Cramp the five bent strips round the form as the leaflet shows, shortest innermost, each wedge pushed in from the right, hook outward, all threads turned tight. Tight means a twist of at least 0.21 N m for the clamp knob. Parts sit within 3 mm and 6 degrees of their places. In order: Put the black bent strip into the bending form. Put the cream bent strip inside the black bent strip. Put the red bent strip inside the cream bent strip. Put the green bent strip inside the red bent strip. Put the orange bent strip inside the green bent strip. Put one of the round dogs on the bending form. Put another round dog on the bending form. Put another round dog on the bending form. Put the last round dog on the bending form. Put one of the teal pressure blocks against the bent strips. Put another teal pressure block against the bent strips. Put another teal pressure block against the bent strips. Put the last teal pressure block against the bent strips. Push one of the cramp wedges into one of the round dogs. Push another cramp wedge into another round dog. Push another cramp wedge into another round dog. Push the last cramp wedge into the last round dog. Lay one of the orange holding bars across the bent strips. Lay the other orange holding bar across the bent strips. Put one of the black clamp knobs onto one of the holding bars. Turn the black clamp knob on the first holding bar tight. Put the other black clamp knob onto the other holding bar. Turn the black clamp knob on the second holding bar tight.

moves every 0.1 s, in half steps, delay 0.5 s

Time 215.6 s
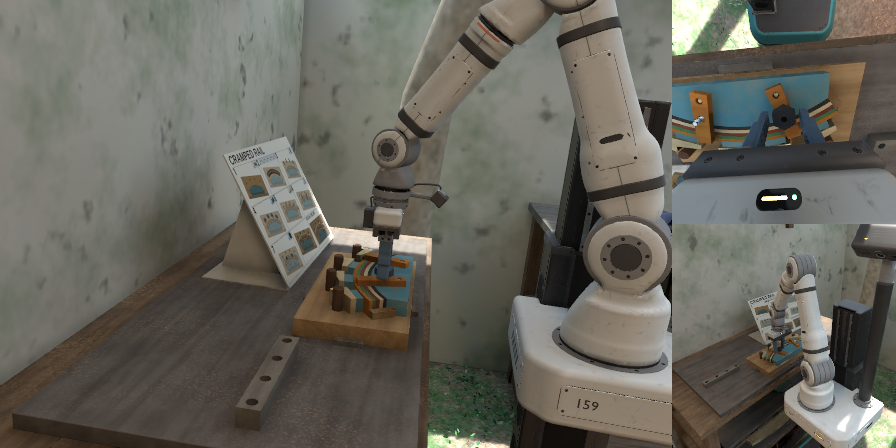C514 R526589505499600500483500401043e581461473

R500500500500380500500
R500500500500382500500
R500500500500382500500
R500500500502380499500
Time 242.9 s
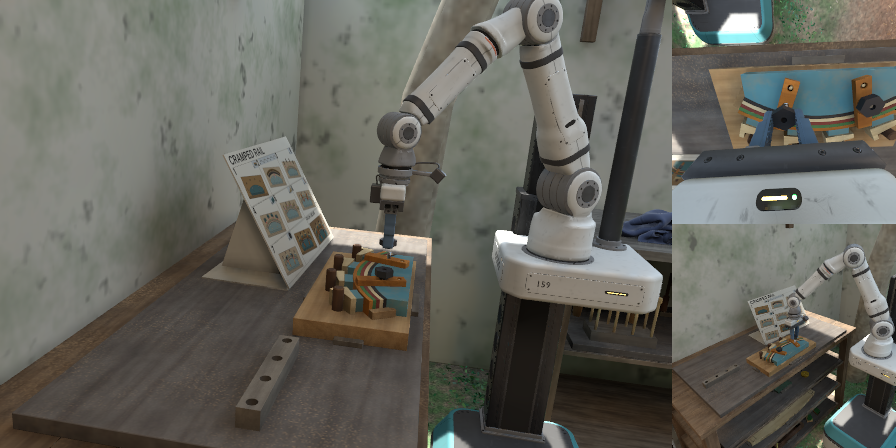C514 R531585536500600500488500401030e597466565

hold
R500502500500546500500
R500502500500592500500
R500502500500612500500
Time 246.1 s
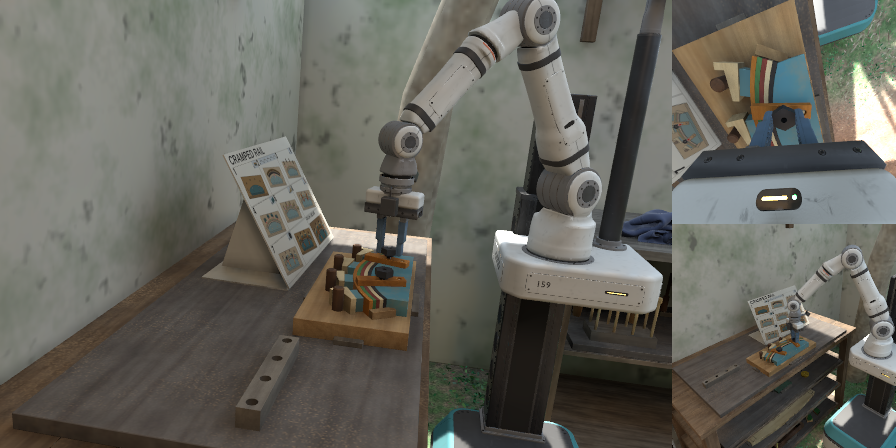C514 R531589536500600500588500452030e595467564

hold
hold
hold
R500498500500492500500
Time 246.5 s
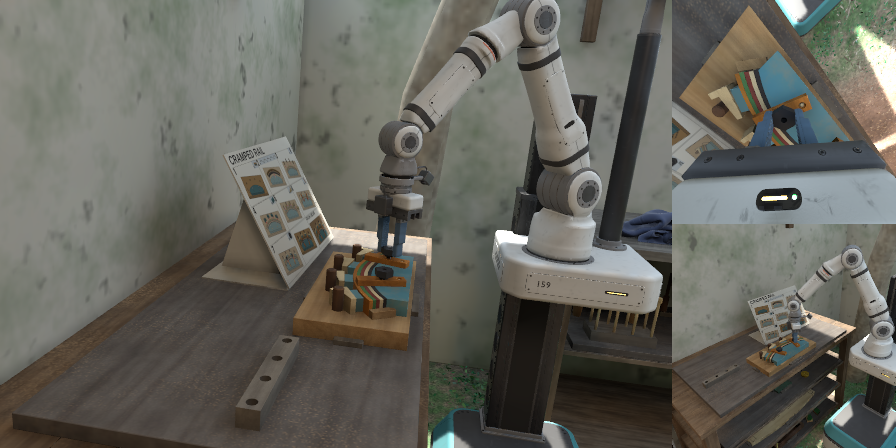C514 R531589536500600500569500428030e595467564

R500498500500452500500
R500500500500408500500
R500500500500386500500
R500500500500380500500
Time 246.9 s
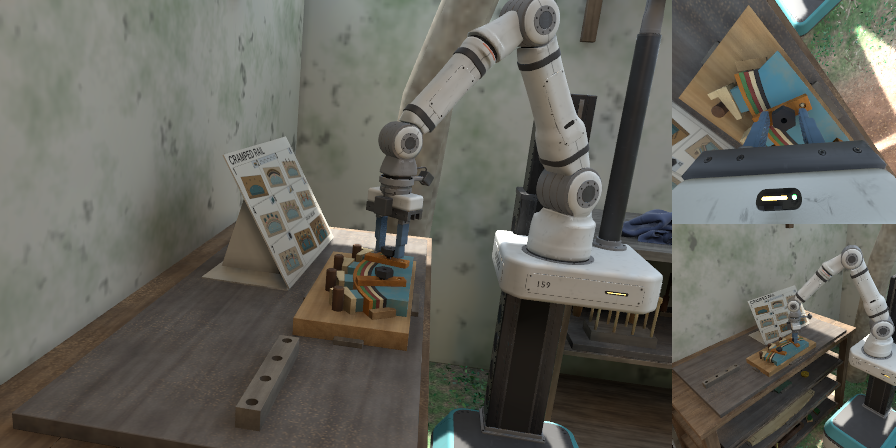C514 R531589536500600500569500428043e595467564

R500500500500380500500
R500500500500380500500
R500500500500380500500
R500500500500380500500
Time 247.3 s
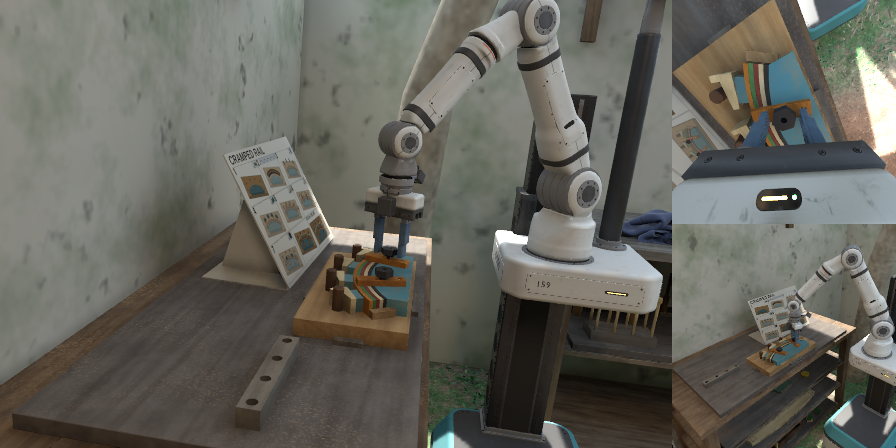C514 R531589536500600500589500455043e595467564

R500498500500382500500
R500498500500382500500
R500500500500380500500
R500500500500380500500
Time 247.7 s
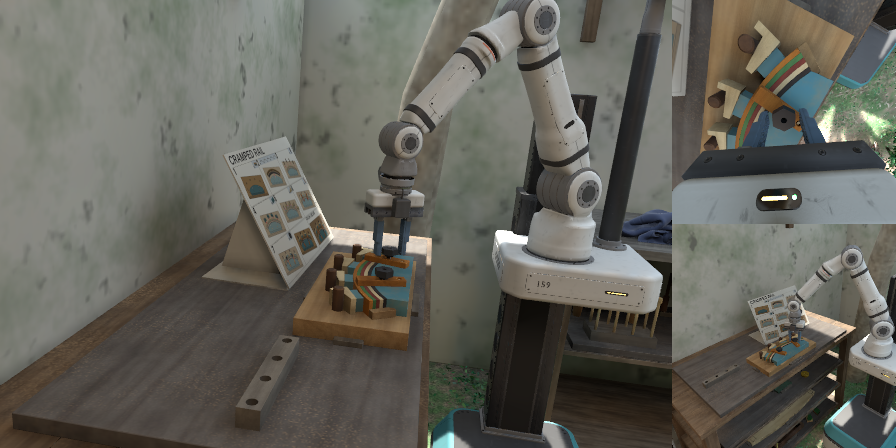C514 R531589536500600500592500539043e595467564

R501500502500380500500
R501500502500382500500
R500500500500382500500
R500500500500380500500
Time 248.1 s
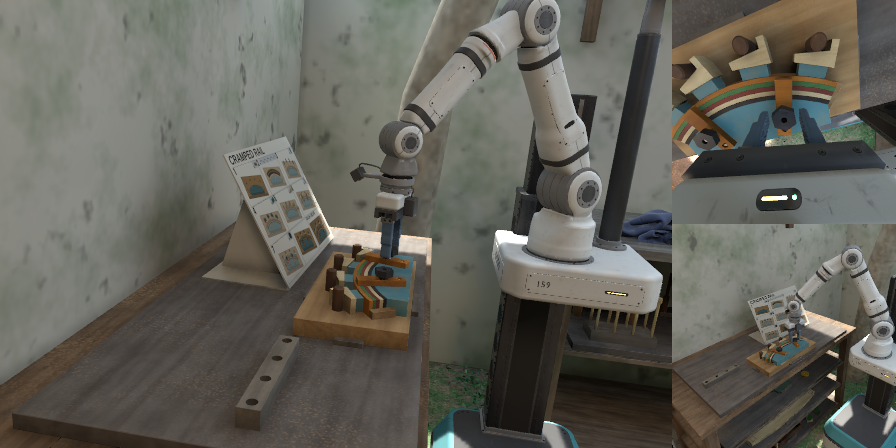C514 R531589536500600500529500596043e595467564

R500500500501380502500
R500500500501380502500
R500500500500380500500
R500500500500380500500
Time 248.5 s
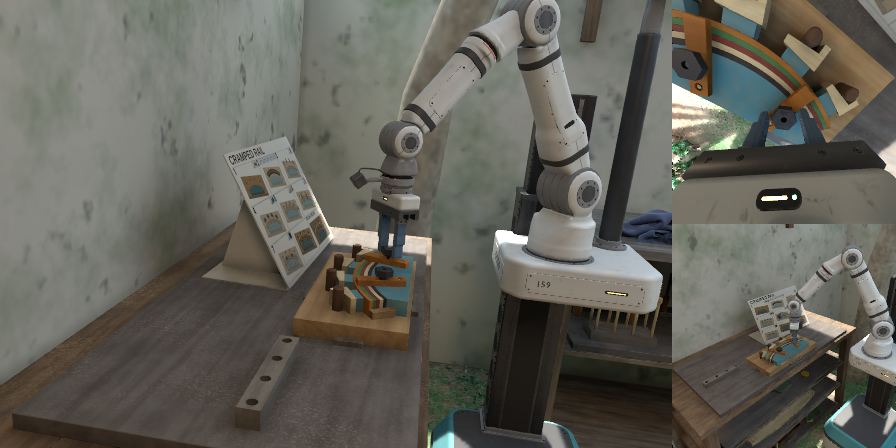C514 R532589536500600499445500584043e595467564

R500500500500382500500
R500498500500382500500
R500500500500380500500
R500500500501388502500
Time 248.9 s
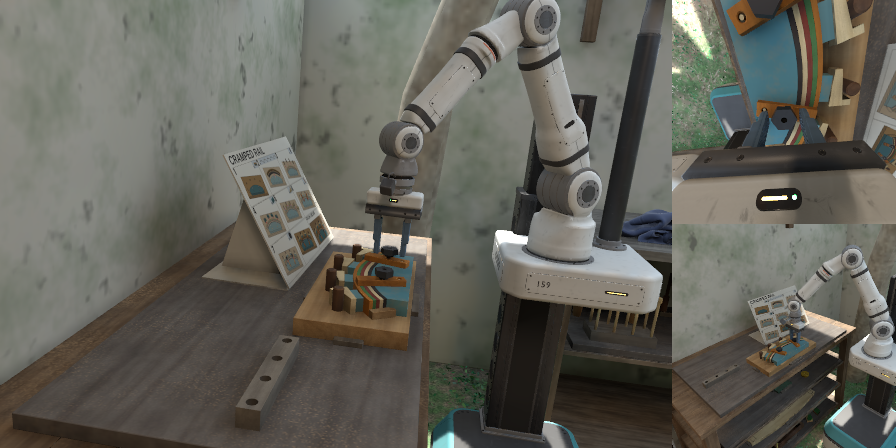C514 R531589536499600500401500512043e595467564

R500500500501428502500
hold
hold
hold
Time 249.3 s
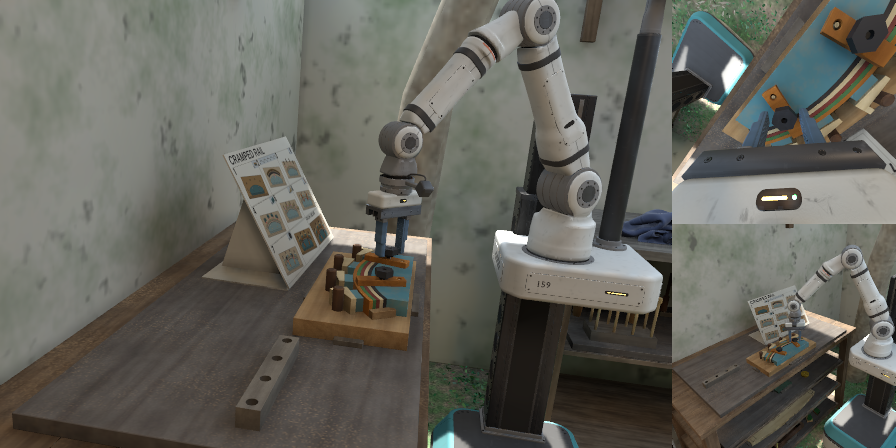C514 R531589536500600499427500432043e595467564

R500500500500500500460
R500500500500500500460
R500500500500500500460
R500500500500500500465
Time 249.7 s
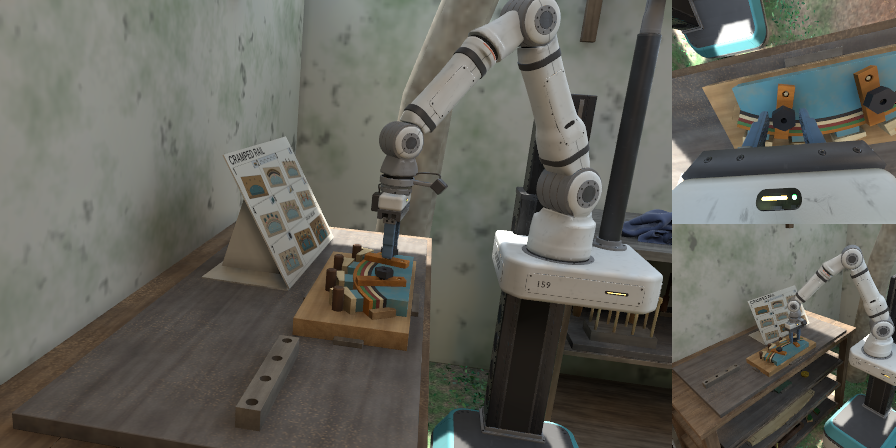C514 R531589536500600500472500404043e595467564

hold
hold
R500500500500526500500
R500500500500572500500
R500500500500606500500
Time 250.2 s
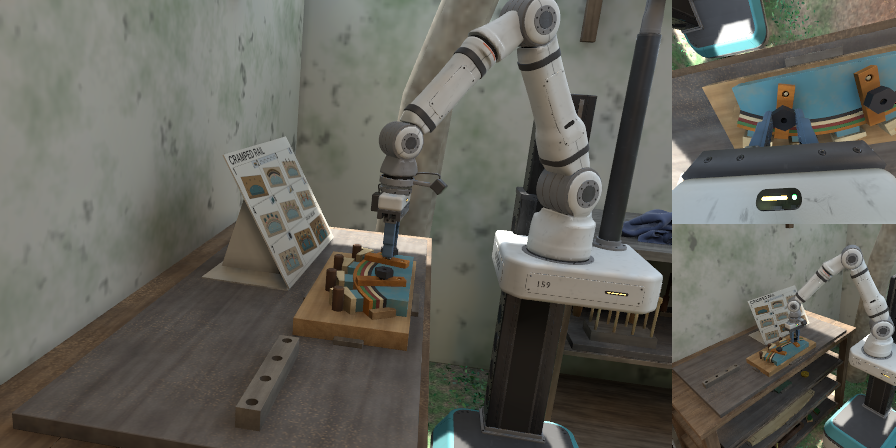C514 R531589536500600500472500404031e595467564

R500500500500618500500
R500500500500620500500
R500500500498620501500
R500500500498620501500
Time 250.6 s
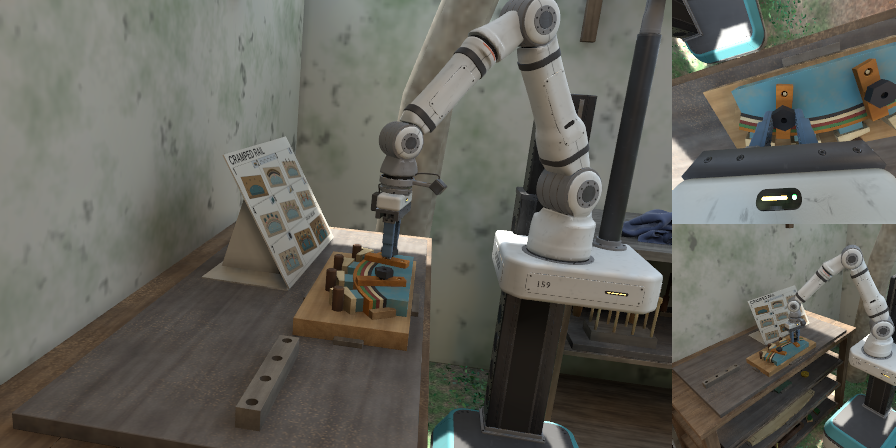C514 R531589536500600500459500409030e595467564

R500500500500620500500
R500500500498618501500
R500500500498618501500
R500500500500620500500
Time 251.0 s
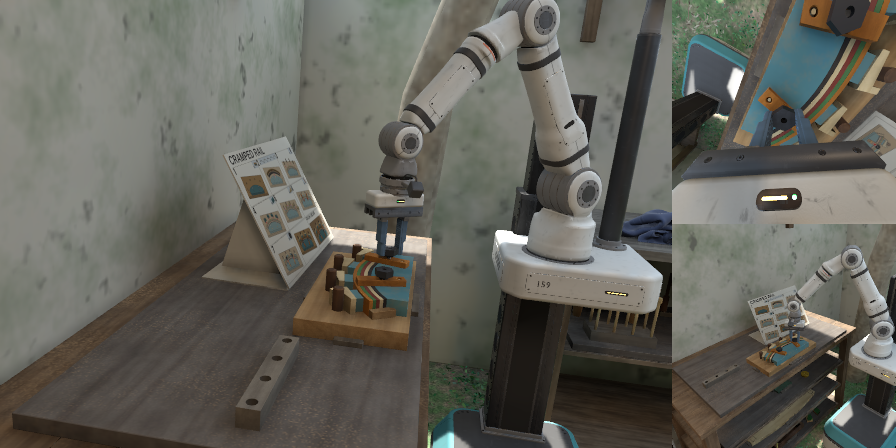C514 R531589536500600500404500471030e595467564

R500500500500620500500
R500500500498620501500
R500500500500620500500
R500500500500620500500
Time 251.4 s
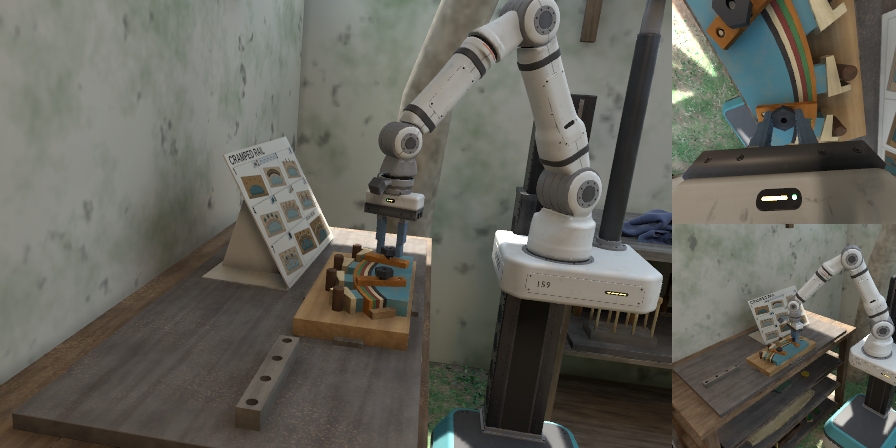C514 R531589536500600500416500554030e595467564

R500500500500618500500
R500500500500618500500
R500500500500620500500
R500500500500620500500
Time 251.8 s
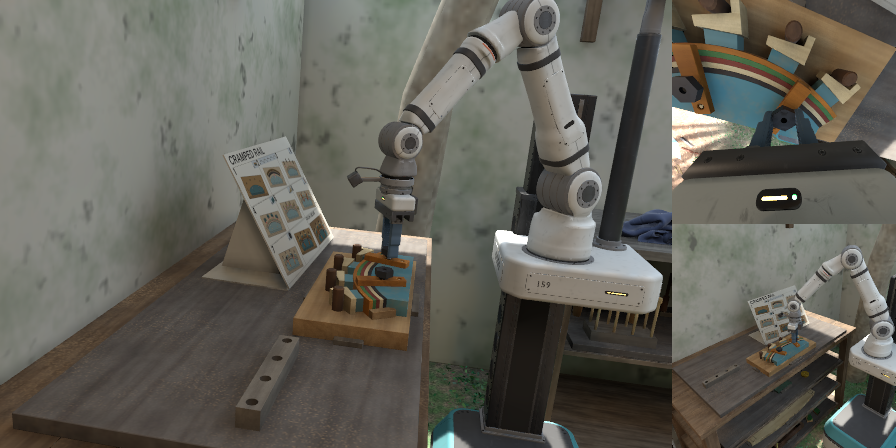C514 R531589536500600500488500599030e595467564

R500500500500620500500
R500500500500620500500
R500500500500620500500
R500500500500618500500
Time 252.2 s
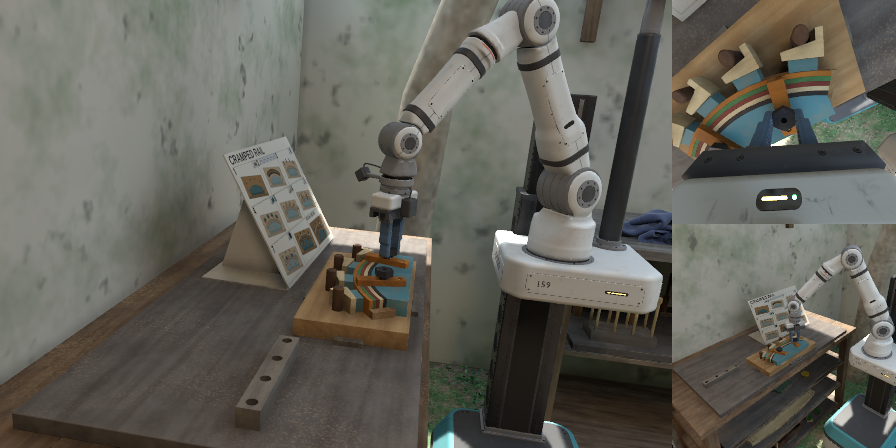C514 R531589536500600500568500574030e595467564

R500500500500618500500
R500500500500594500500
R500500500500548500500
hold
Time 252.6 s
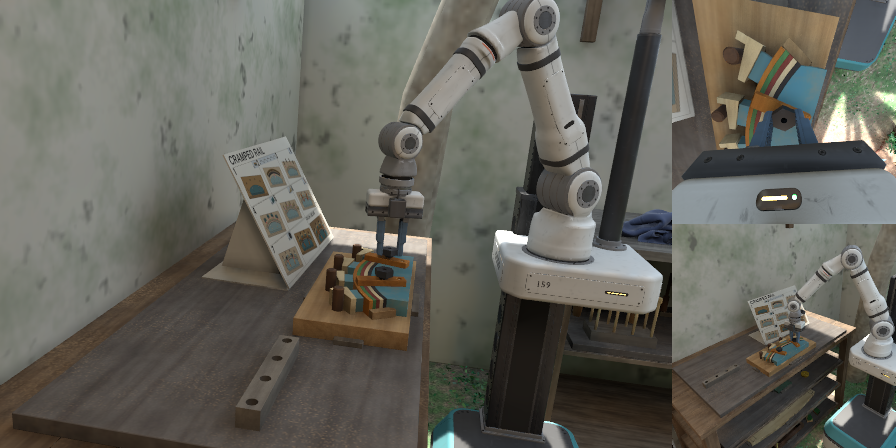C514 R531589536500600500600500495030e595467564

hold
R500500500500500500513
hold
hold
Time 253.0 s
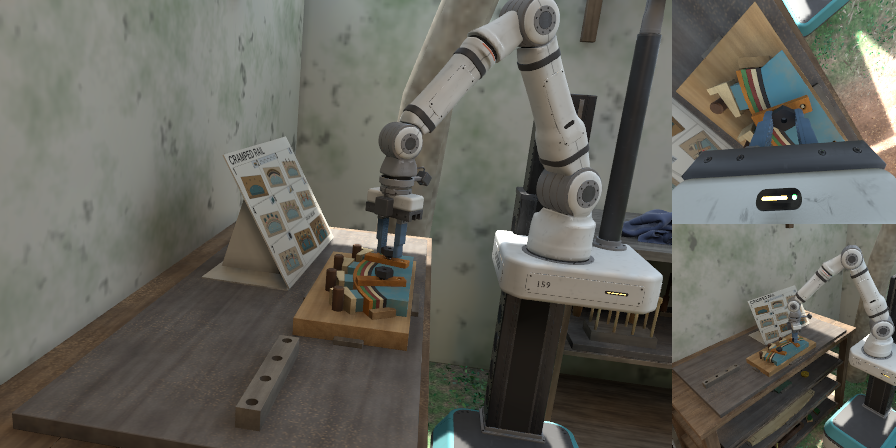C514 R531589536500600500571500430030e595467564

hold
R500500500500492500500
R500500500500452500500
R500498500500408500500
R500498500500386500500
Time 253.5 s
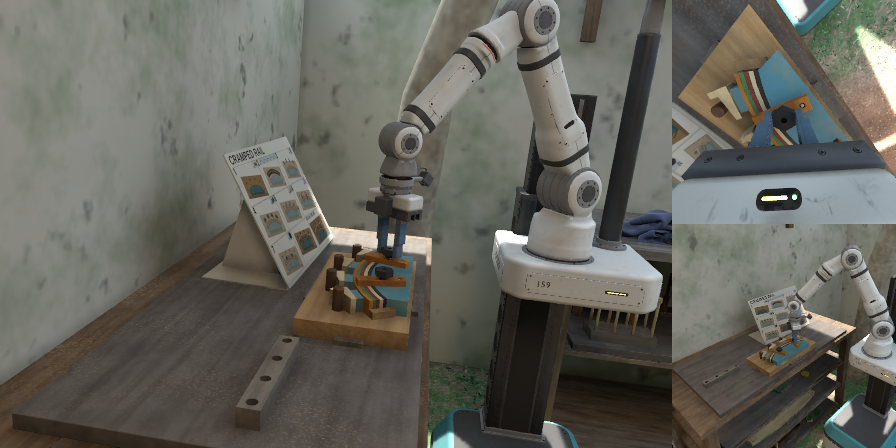C514 R531589536500600500570500428035e595467564

R500500500500380500500
R500500500500380500500
R500500500500380500500
R500500500500380500500
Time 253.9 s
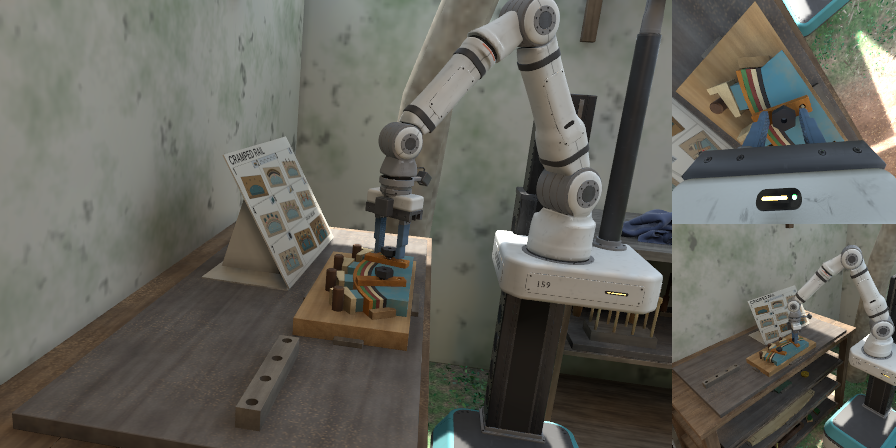C514 R531590536500600500579500439043e595467564

R500500500500380500500
R500500500500382500500
R501498502500382500500
R501500502500380500500
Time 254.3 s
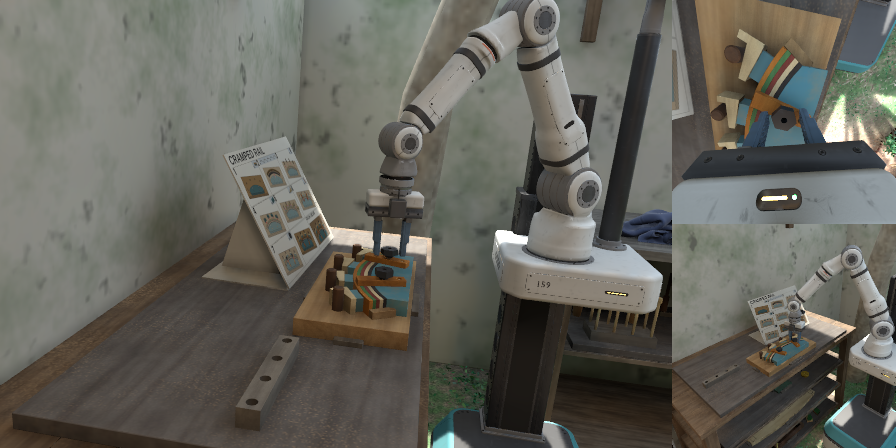C514 R531589536500600500598500519043e595467564

R500500500500380500500
R500500500500380500500
R500500500500380500500
R500500500500382500500
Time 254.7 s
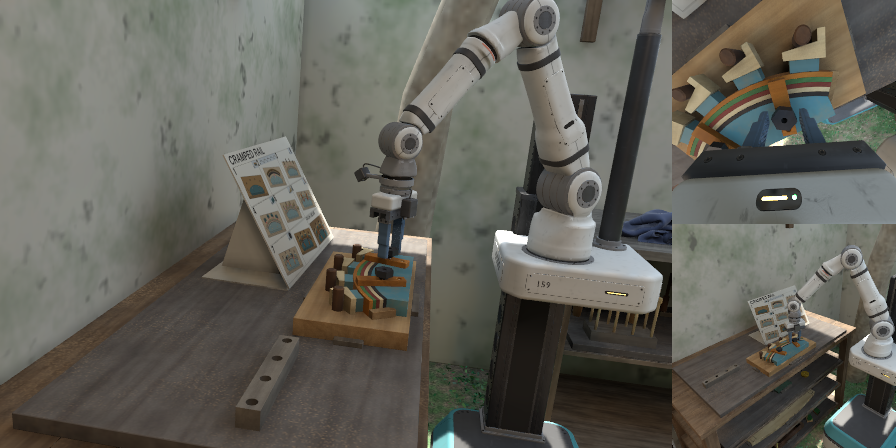C514 R531590535500600500548500587043e595467564

R500500500501382502500
R500500500501380502500
R500498500500380500500
R500500500500380500500
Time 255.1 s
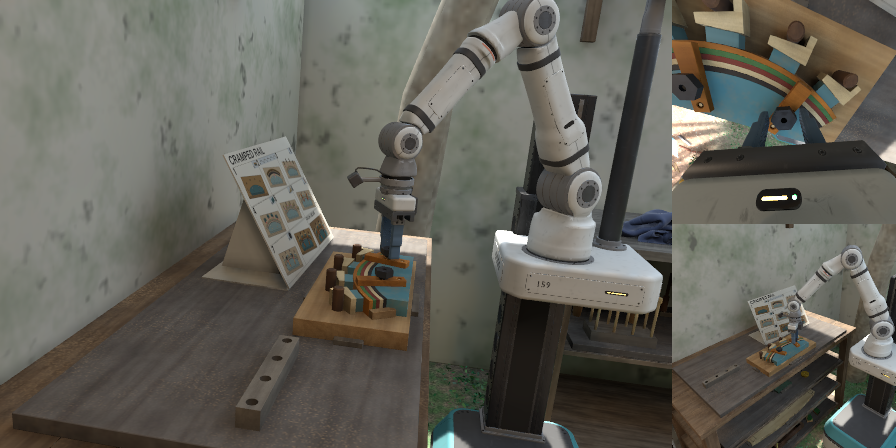C514 R531589536500600499464501593043e595467564

R500500500500380500500
R502500499500380500500
R500500500500382500500
R500500500500382500500
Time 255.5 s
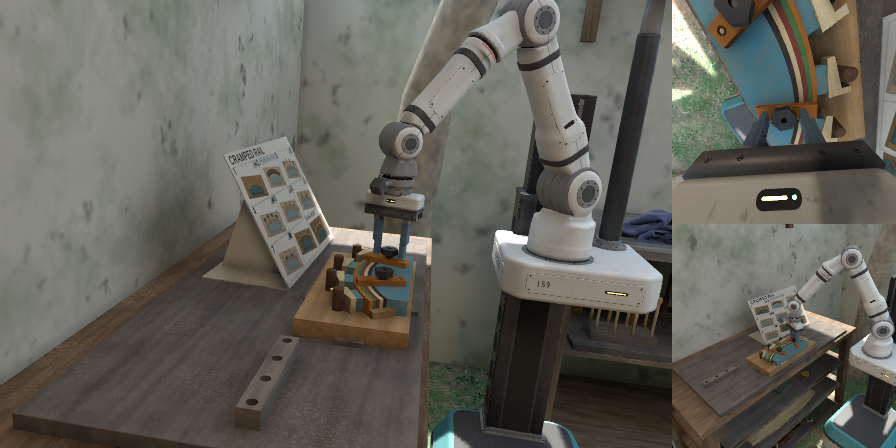C514 R531590536500600500405500532043e595467564

R500498500500388500500
R500498500500428500500
hold
hold
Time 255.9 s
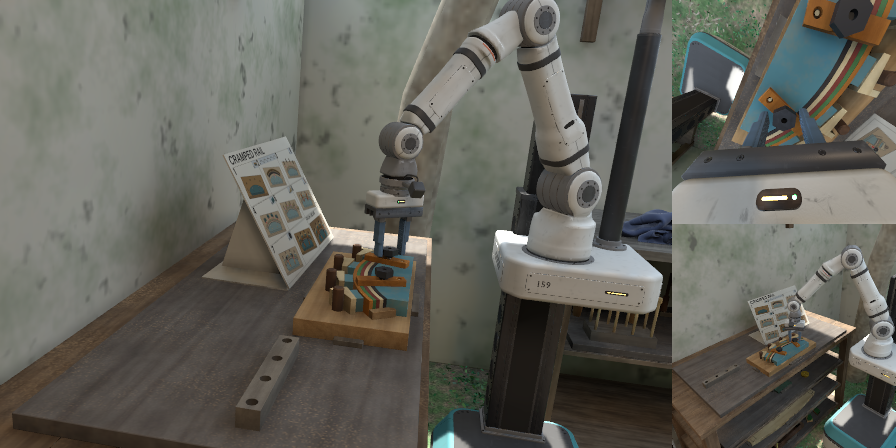C514 R532589536500600500415500448043e595467564

hold
R500500500500500500460
R500500500500500500460
R500500500500500500460
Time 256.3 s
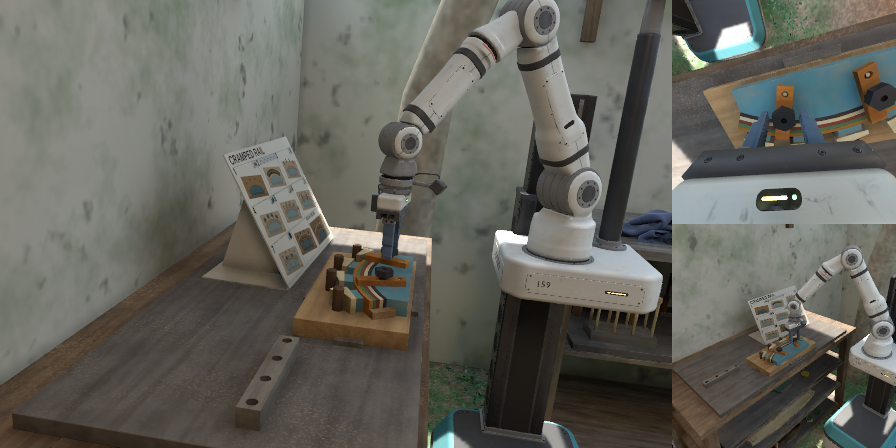C514 R532589536500600500471500404043e595467564

R500500500500500500460
R500500500500500500467
hold
R500500500500526500500
R500500500500572500500
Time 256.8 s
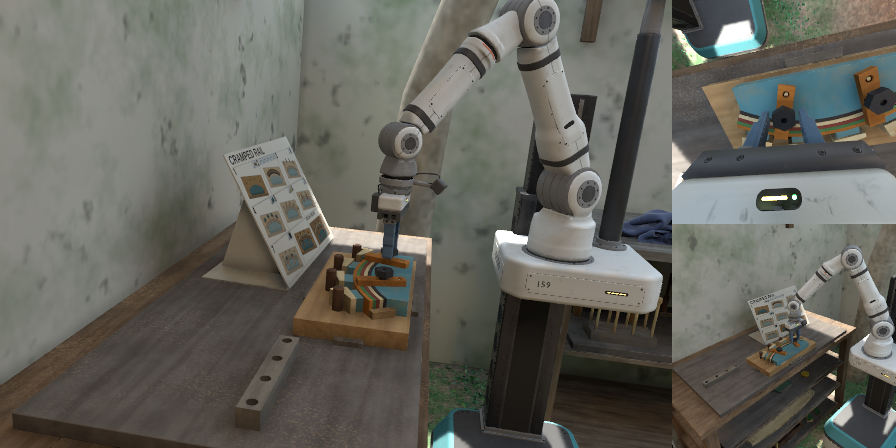C514 R531589536500600500473500404037e595467564

R500500500500606500500
R500500500500618500500
R500500500500620500500
R500500500500620500500
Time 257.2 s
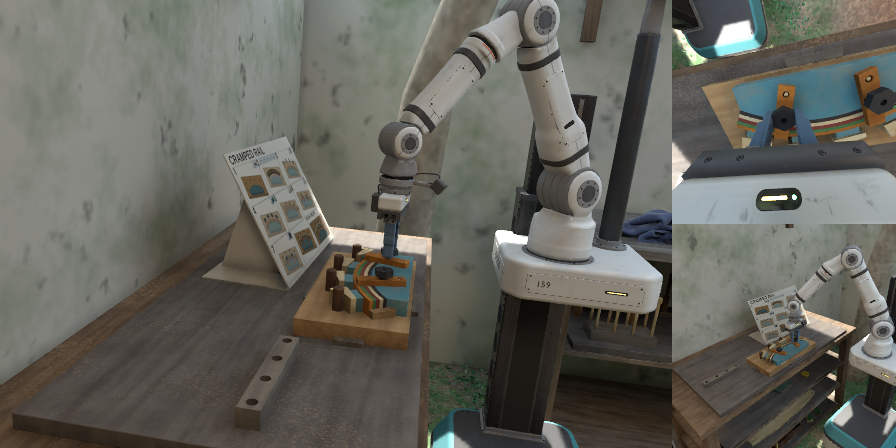C514 R531589536500600500471500404030e595467564

R500500500500620500500
R500500500500620500500
R500500500500620500500
R500500500500620500500
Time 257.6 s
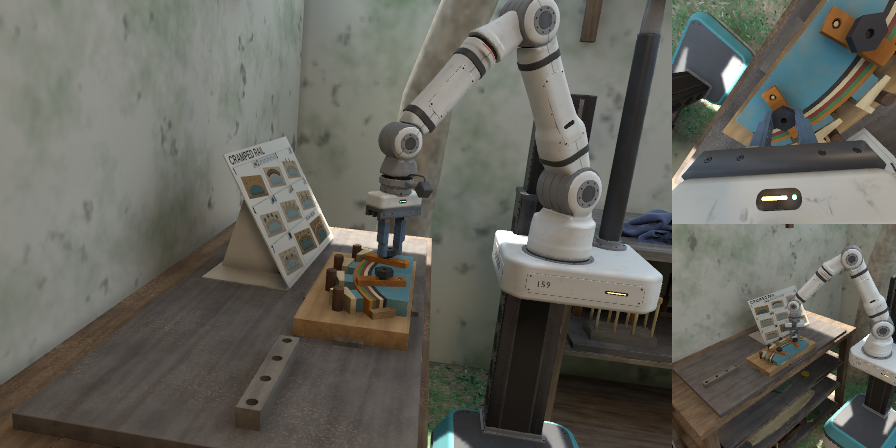C514 R531589536500600500413500450030e595467564

R500500500500620500500
R500500500500618500500
R500500500500618500500
R500500500500620500500
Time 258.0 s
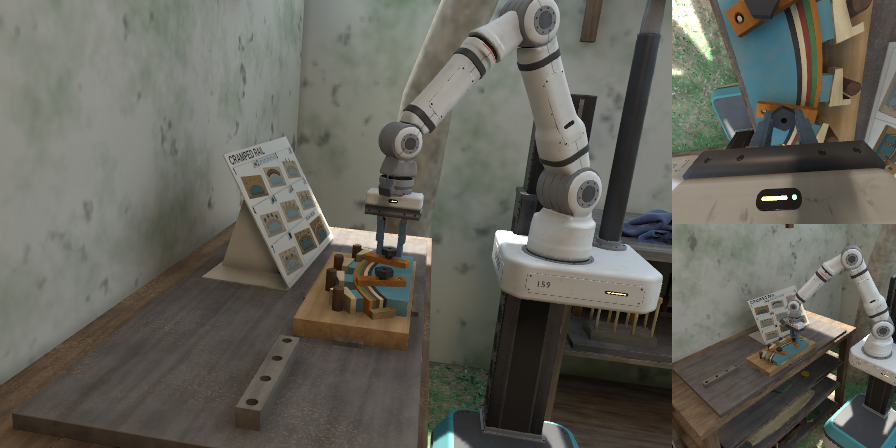C514 R531589536500600500406500535030e595467564

R502500499500620500500
R502500499500620500500
R502500499500620500500
R502500499500620500500
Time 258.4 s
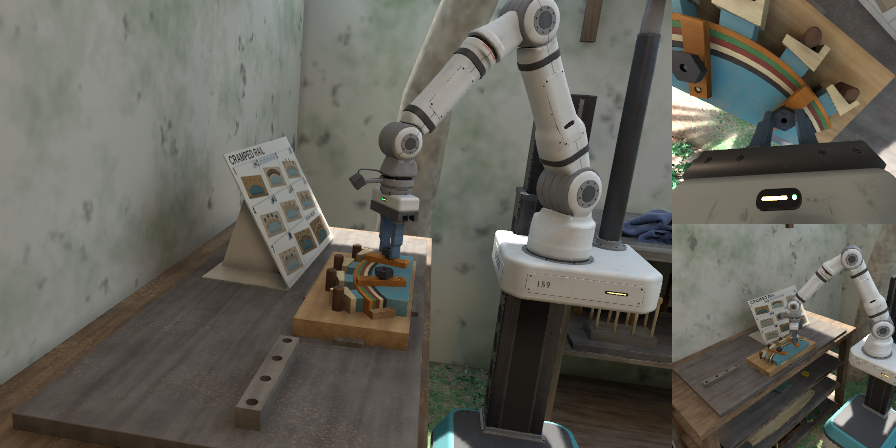C514 R531590536500600500466500594030e595467564

R502500499500620500500
R502500499500620500500
R502500499500620500500
R502500499500620500500
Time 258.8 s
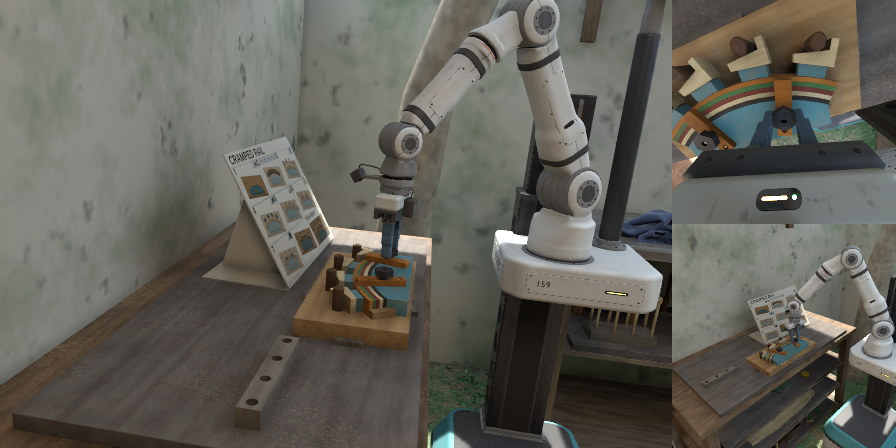C514 R531590536500600500550500586030e595467564

R502500499500620500500
R500500500500620500500
R500500500500594500500
R500500500500546500500
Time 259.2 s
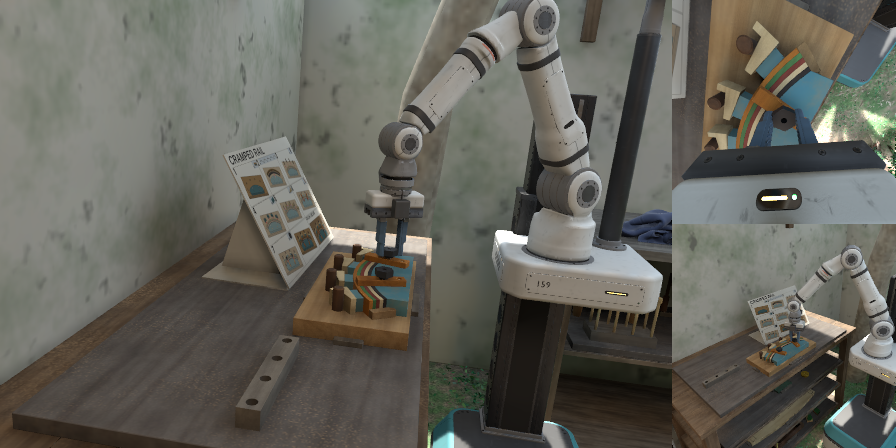C514 R531590536500600500599500517030e595467564

R500500500500512500500
hold
hold
R500500500500500500513
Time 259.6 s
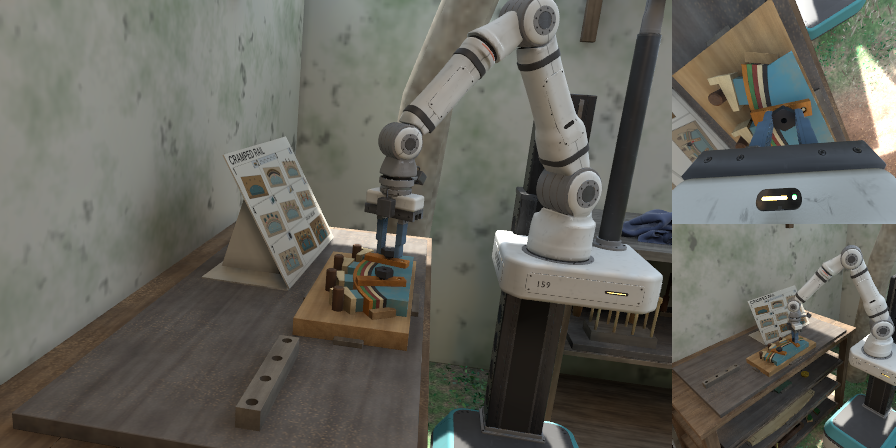C514 R531590536500600500577500436030e595467564

hold
hold
hold
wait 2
R500500500500474500500
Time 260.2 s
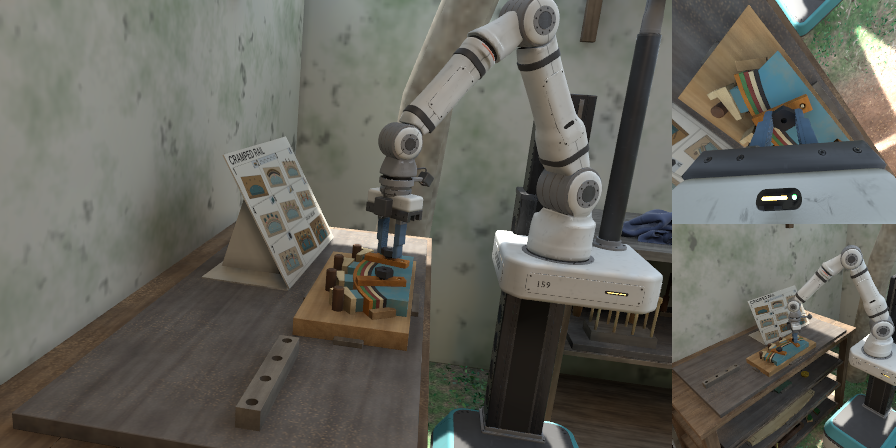C514 R531590536500600500569500428030e595467564

R500500500500428500500
R500500500500394500500
R500500500500382500500
R500500500500380500500
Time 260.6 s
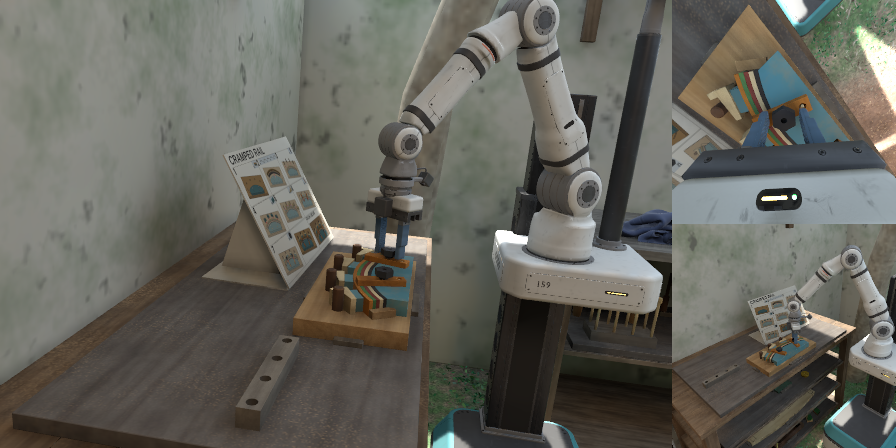C514 R531590536500600500569500428043e595467564

R500500500500380500500
R500500500500382500500
R500498500500382500500
R500498500500380500500
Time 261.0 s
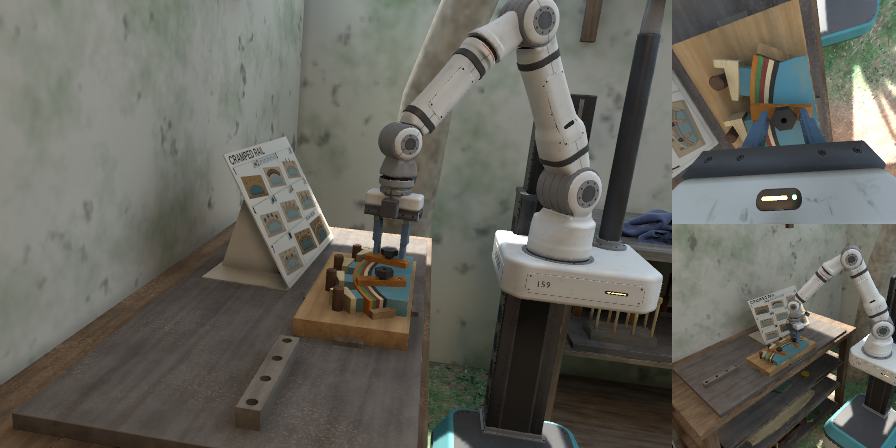C514 R531590536500600500597500475043e594467564

R500500500500380500500
R500500500500380500500
R500500500500380500500
R501500502500382500500
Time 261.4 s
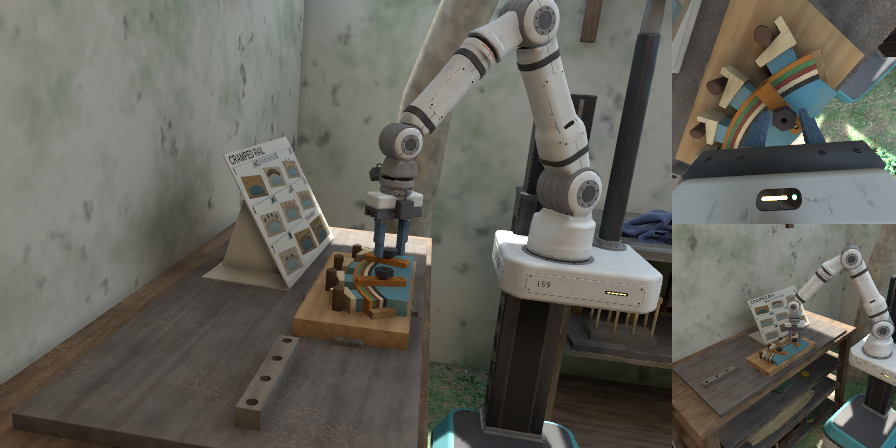C514 R531590536500600500581500558043e595467564

R501500502500382500500
R500500500500380500500
R500500500500380500500
R500500500501380502500
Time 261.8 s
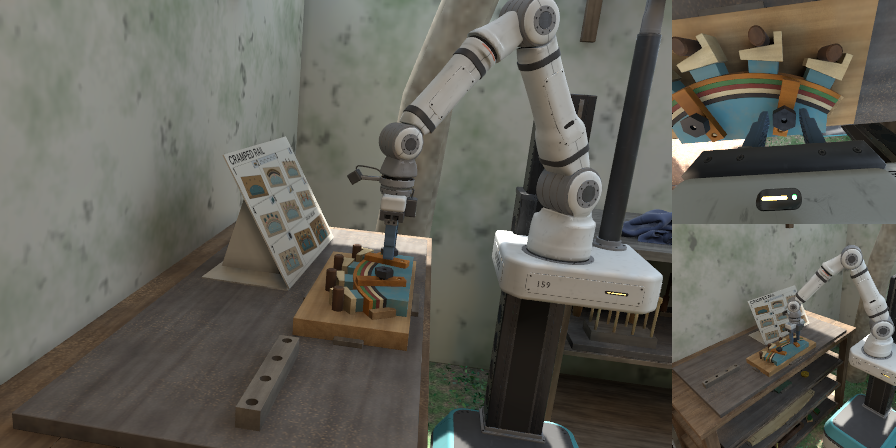C514 R531590535500600500507500600043e595467564

R500500500501380502500
R502498499500380500500
R500500500500382500500
R500500500500382500500
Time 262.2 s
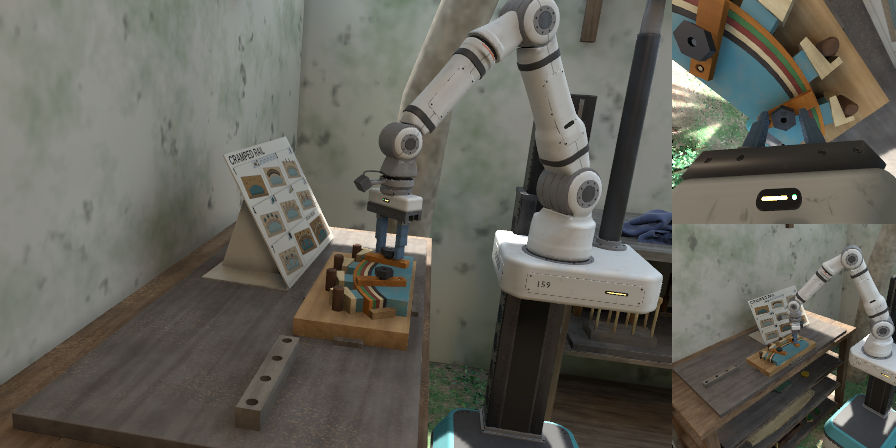C514 R531590536500600499428501570043e595467564

R500500500501380502500
R500498500501380502500
R500500500500380500500
R500500500500406500500
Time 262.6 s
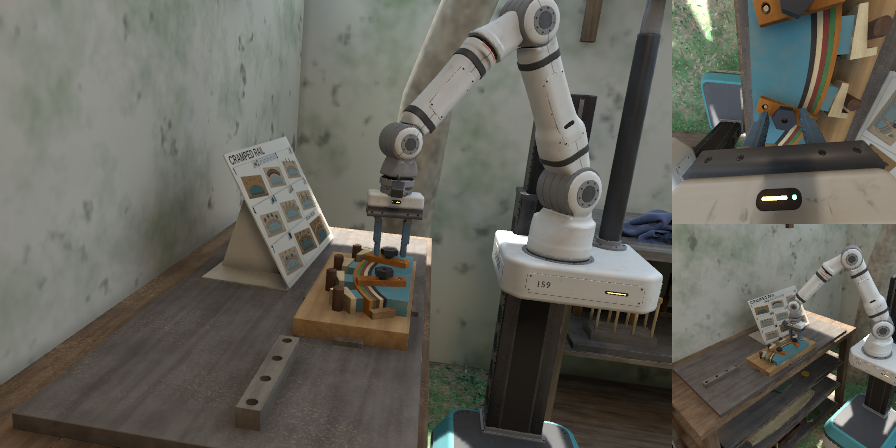C514 R532590536500600499401500490043e595467564

R500500500500454500500
R500498500500488500500
hold
hold
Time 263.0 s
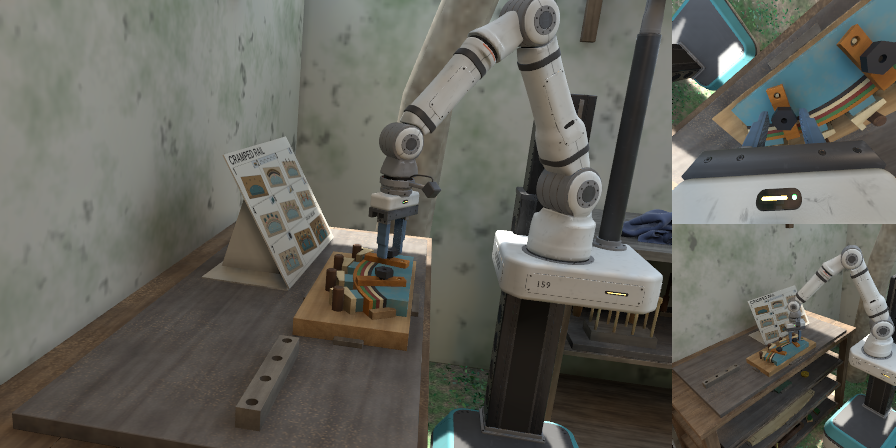C514 R532590536500600500444500417043e595467564

R500500500500500500460
R500500500500500500460
R500500500500500500460
R500500500500500500465
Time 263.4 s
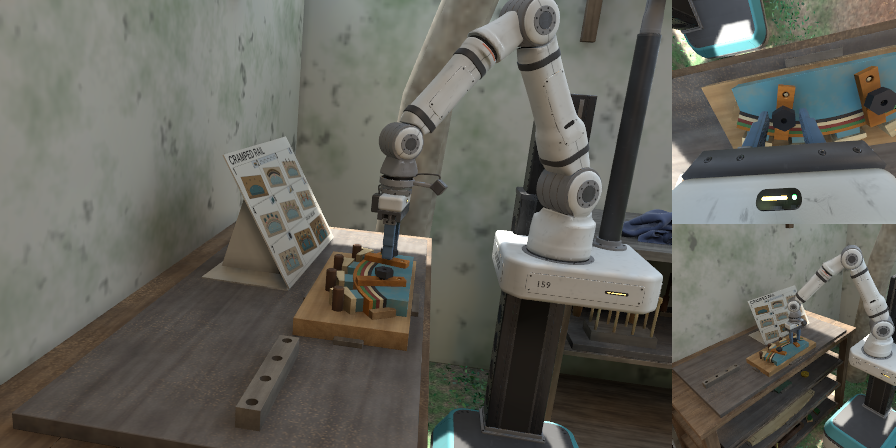C514 R531590536500600500473500404043e595467564

hold
hold
R500500500500526500500
R500500500500574500500
R500500500500608500500
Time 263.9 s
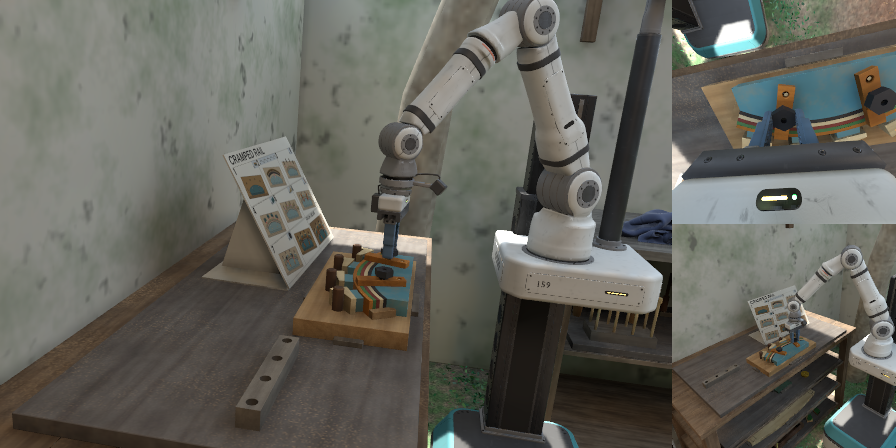C514 R531590536500600500473500404031e595467564

R500500500500618500500
R500500500500618500500
R500500500500618500500
R500500500500620500500
